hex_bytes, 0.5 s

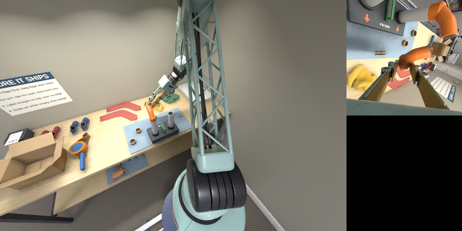R -175 627 746, -67 71 -22, -60 -69 -41, 43. Base. Camera 856, 0 73 69, 100 0 0

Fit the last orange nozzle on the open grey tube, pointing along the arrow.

8EB79E61675A849C90CF3800800800
